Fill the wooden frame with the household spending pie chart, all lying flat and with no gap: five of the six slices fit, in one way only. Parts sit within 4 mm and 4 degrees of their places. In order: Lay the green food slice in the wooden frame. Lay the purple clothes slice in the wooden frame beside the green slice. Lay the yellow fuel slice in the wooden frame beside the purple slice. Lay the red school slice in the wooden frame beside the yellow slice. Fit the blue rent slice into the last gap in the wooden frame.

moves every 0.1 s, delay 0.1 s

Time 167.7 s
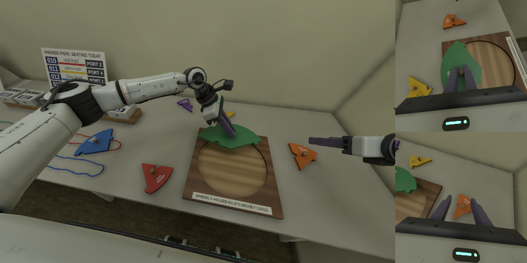C548 R610593319500573568600500500060e637536203 L538602334557581486476500403017e433547309 E510548

L513501490501518500500
L513501490500518500500
L513502490500518500500
L513503490501518500500
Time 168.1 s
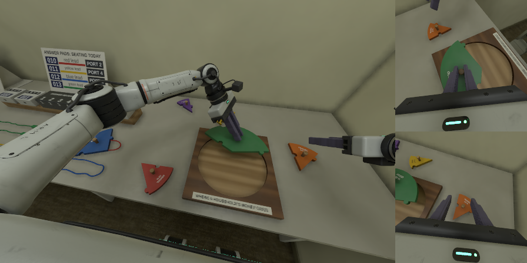C548 R610593319500573568600500500060e637536203 L544603330551581470449500414017e447548309 E510548

L511505491501517500500
L507514494501511500500
L504523497500505500500
L501523500500502500500
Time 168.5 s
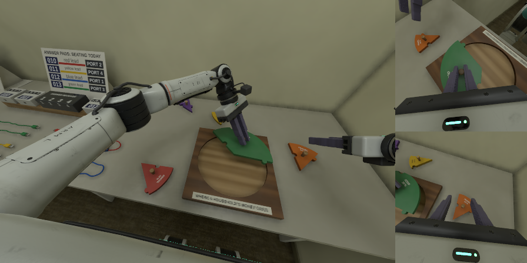C548 R610593319500573568600500500060e636536203 L548606326542581459430500428017e461549306 E510548

L500518501
L500510500
hold
hold
